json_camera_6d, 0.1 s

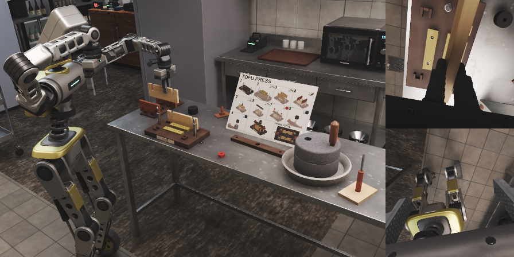R -371 -163 1490, 6 89 45, -19 45 -87, 110. L -132 -194 1916, 6 89 45, 62 -38 68, 11. Base. Camera 1760, -6 -89 -45
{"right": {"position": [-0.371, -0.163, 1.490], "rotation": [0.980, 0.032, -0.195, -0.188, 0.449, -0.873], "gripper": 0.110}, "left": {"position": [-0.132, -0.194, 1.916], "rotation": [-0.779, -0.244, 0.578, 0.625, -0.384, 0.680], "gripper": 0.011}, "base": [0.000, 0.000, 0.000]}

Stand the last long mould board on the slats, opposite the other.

{"right": {"position": [-0.371, -0.163, 1.490], "rotation": [0.980, 0.032, -0.195, -0.188, 0.450, -0.873], "gripper": 0.110}, "left": {"position": [-0.119, -0.162, 1.880], "rotation": [-0.779, -0.241, 0.579, 0.625, -0.384, 0.680], "gripper": 0.000}, "base": [0.000, 0.000, 0.000]}
